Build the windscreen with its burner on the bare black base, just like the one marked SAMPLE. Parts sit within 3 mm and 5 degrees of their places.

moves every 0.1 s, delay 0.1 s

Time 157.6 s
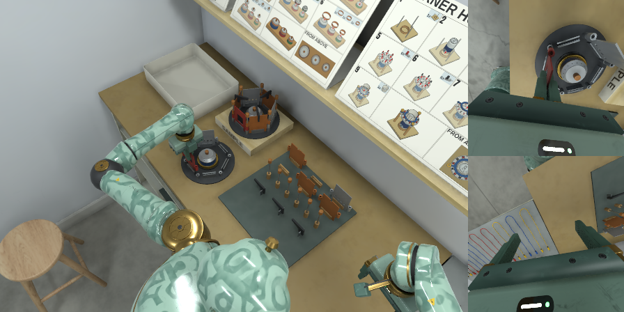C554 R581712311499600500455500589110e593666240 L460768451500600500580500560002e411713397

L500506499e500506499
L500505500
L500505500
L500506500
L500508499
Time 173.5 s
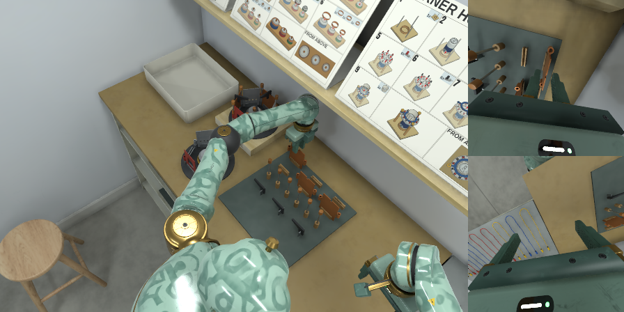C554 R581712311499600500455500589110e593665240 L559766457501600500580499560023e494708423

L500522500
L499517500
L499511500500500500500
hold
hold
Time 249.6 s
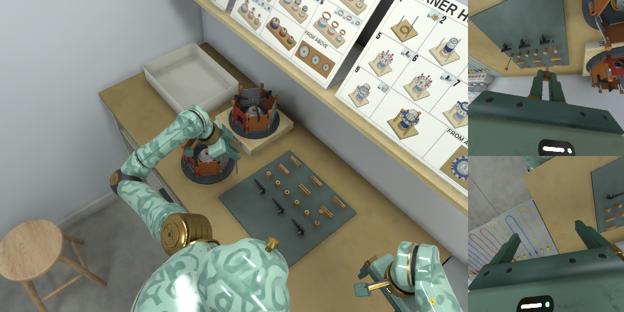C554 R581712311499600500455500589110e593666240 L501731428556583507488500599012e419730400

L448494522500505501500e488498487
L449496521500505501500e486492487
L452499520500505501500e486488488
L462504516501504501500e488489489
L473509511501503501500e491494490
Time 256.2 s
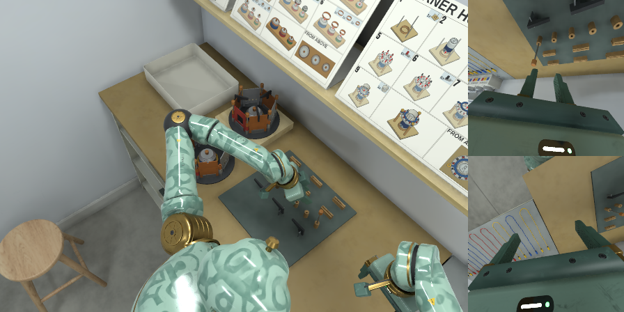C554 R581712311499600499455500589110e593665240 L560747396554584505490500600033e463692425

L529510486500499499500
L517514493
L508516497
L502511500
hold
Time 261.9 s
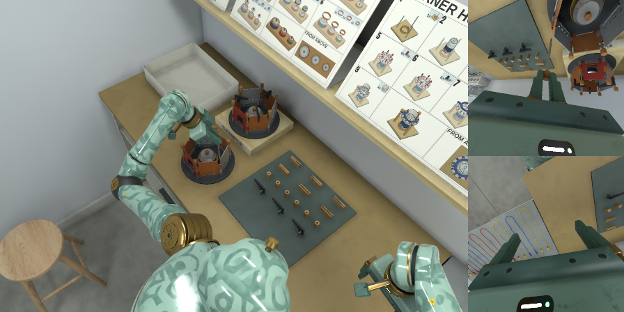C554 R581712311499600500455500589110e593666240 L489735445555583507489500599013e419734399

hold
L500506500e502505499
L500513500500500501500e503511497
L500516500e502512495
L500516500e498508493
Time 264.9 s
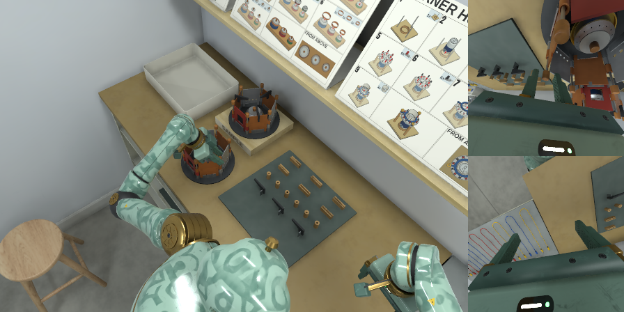C554 R581712311499600500455500589110e593666240 L489761446554584507488499599030e417744390

L501482500500498500500
L504479498500493502500
L508481497499486504500e497486508
L512488495498478507500e498482511
L515494494497472508500e500476515
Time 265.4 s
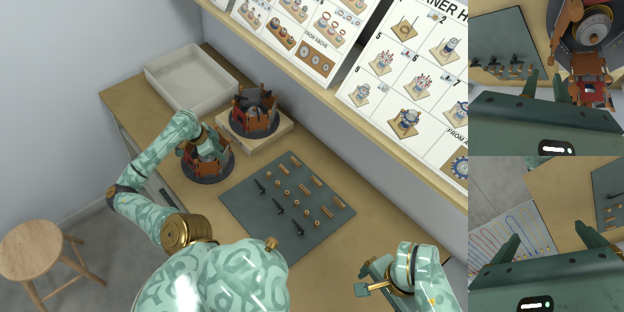C554 R581712311499600500455500589110e593666240 L491753445549586514474500597030e416738393

L517499492496468509500e503470520
L518503491494467508497e509467525
L519506490493466507500e517467529
L519507489492466506500
L518508489492465506500
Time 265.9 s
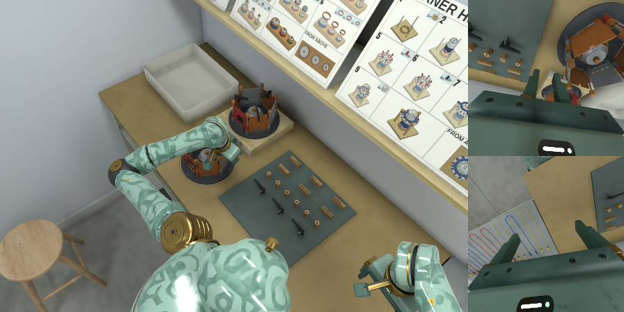C554 R581712311499600500455500589110e593666240 L501754440523594526425500566027e419722404

L519508488491465505500
L520508487490466503500
L520508486490466502500
L520508486489466501500
L521508486489466500500
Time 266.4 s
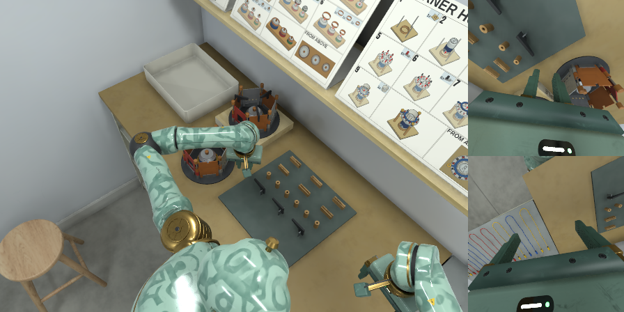C554 R581712311499600500455500589110e593666240 L511759433501599517401500510027e436709418

L522510486489466498500
L523511486490466497500
L521513488491468496500
L518515489493473496500
L512518493495482496500
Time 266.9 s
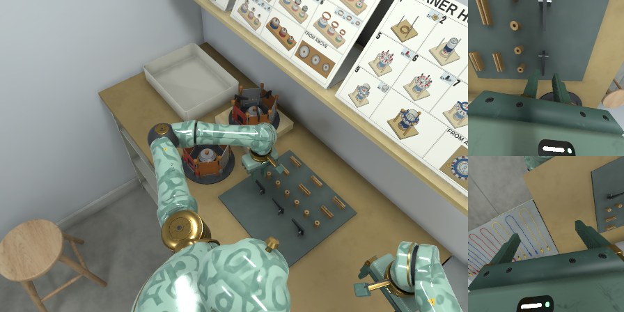C554 R581712311499600500455500589110e593666240 L522765426500600498412499452027e449705423

L507518496497490497500e504499502
L503512498
L501503499500499499500
hold
hold
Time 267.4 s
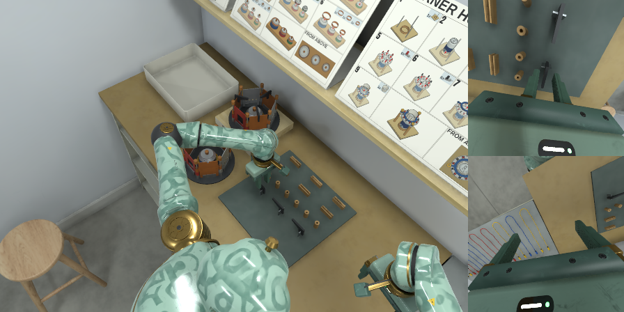C554 R581712311499600500455500589110e593666240 L525771425504600494420500441027e452705424

L499505500501500499500
L499511500
L499513500
L499511500
L500507500
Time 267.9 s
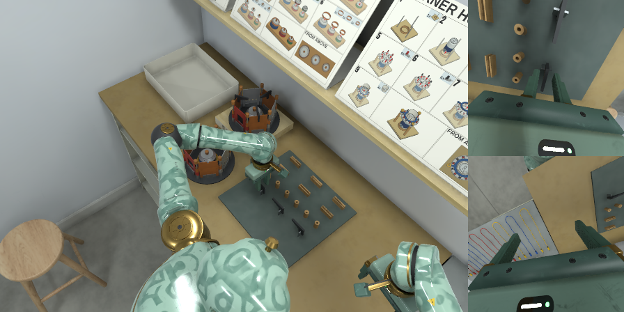C554 R581712311499600500455500589110e593666240 L525776425504600495420501441027e451706424

L500504500
hold
hold
hold
L500500499500500500473
hold
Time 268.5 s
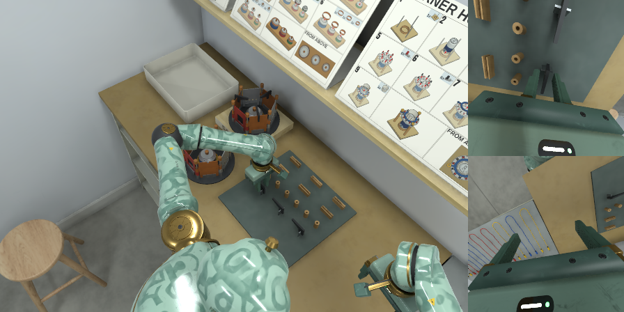C554 R581712311499600500455500589110e593666240 L525777425505600495420501441027e452706424

hold
hold
L499499500
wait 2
L500499500
L500497500
L500490500
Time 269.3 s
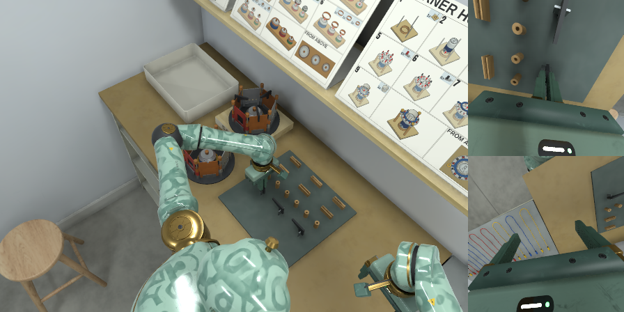C554 R581712311499600500455500589110e593666240 L525777425505600495420501441005e452706424

L499482500
L496476502500504500500
L493473507500509500500
L487475514500517500500
L482478519500524500500
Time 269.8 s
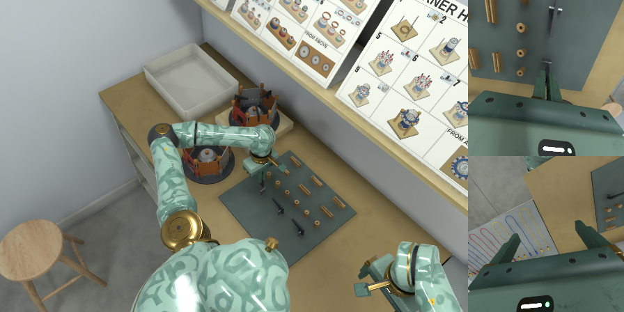C554 R581712311499600500455500589110e593666240 L523767427505600495415501448005e449705423

L477481523500530501500
L475483525501532501500
L474486525501533501500
L473489524501534501500
L473490523500534500500
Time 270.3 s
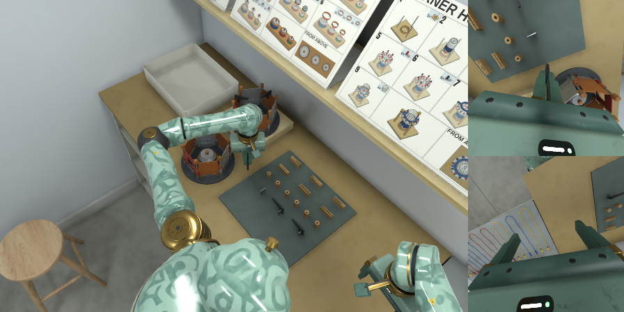C554 R581712311499600500455500589110e593666240 L511758440501600494400501501005e442706421

L472491522501534500500e489506494
L471491521501533501500e490507494
L471492520501533501500e491506494
L471493520501534501500e491505494
L469494519501534500500e490507493
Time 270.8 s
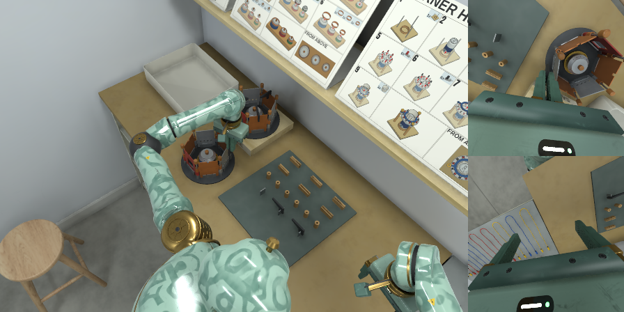C554 R581712311499600500455500589110e593666240 L496753451498600496419501559005e436709418

L469494518500533500500e490507494
L469494517500533500500e491506494
L469495516501534501500e492508494
L468495515501534501500
L467496514501534500500
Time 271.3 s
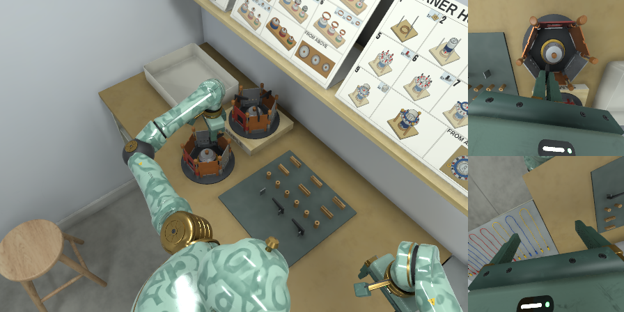C554 R581712311499600500455500589110e593666240 L480750461496600498468500595005e431712414

L467497513500533500500
L468498512500532500500
L469501511500531500500
L474505509501526500500e492506493
L480510506501520501500e493505494
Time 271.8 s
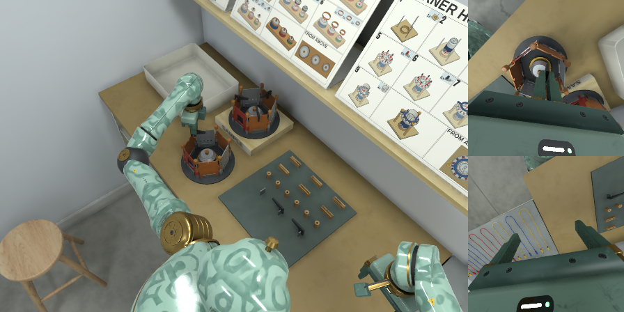C554 R581712311499600500455500589110e593666240 L464750467497600500525501597005e426717411

L488514503501512501500
L495516501500505500500
L499510500
hold
hold
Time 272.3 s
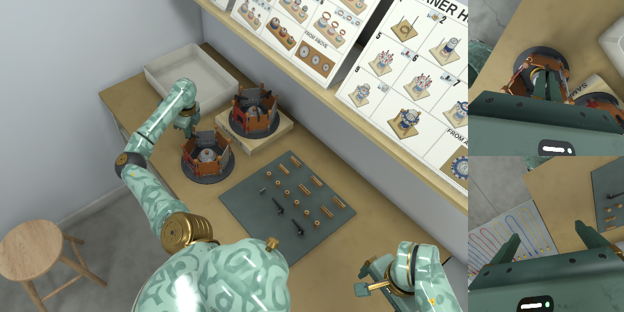C554 R581712311499600500455500589110e593666240 L459756469496600501539500592005e424720409

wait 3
L499501500
L499504500
L500505500
L500505499
L500505499
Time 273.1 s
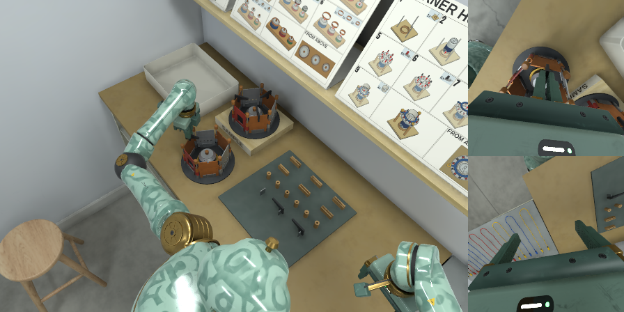C554 R581712311499600500455500589110e593666240 L459758469496600501539500592005e424720409

L500505499
L499505500
L498504501
L496503501
L497503501
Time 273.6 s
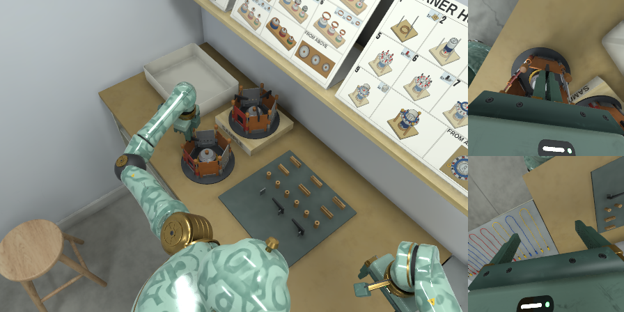C554 R581712311499600500455500589110e593666240 L459761469496600501539500592005e424721408

L498503500
L501503499
L502504498
L502504498
L501503499e501505499
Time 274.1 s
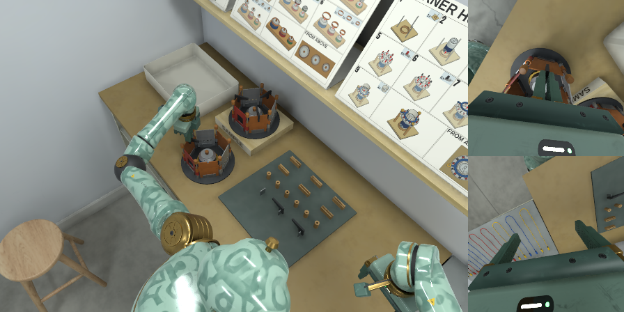C554 R581712311499600500455500589110e593666240 L459763469496600502539500592005e423722408

L501502499
L500500499500501500517
hold
L500500500500500500500
hold
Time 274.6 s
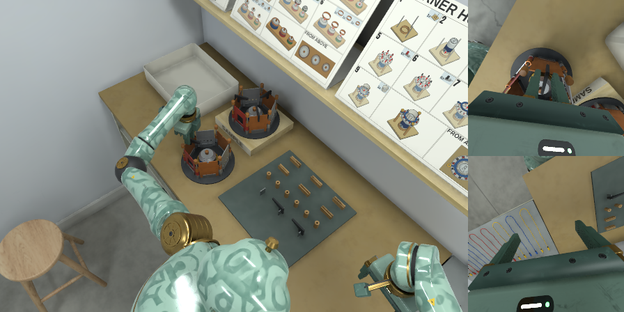C554 R581712311499600500455500589110e593666240 L459764469496600502540500592022e424723407

hold
hold
L500491500
L501483499
L506480495500501499500
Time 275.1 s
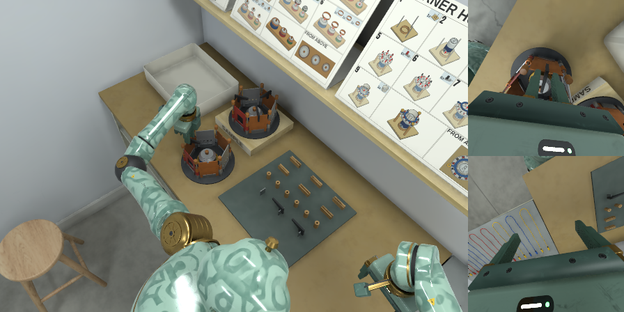C554 R581712311499600500455500589110e593666240 L459761469496600502539500592022e424723408

L513481490500503498500
L524484482499505496500e500497501
L534488475497506495500e501498501
L540492470496507494500
L543495467496508493503
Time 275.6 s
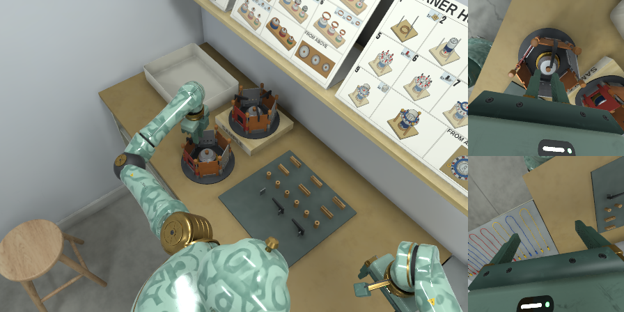C554 R581712311499600500455500589110e593666240 L471753460502600500546499589022e423720408

L545499465496508492500
L546501465495508493500e506500505
L546503465495509493500e510499508
L546504465495509493500e510498508
L545506465494508493500e511495509
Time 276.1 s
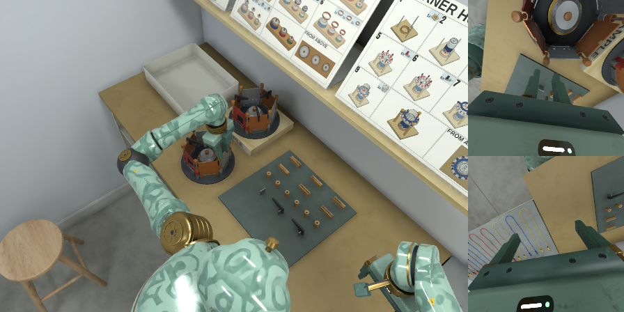C554 R581712311499600499455500589110e593666240 L494754442513599491559499581025e426718411

L545506465494508493500e515494511
L545507465494508493500
L545507465495508493500
L543509465495508493500
L543511465494508493500
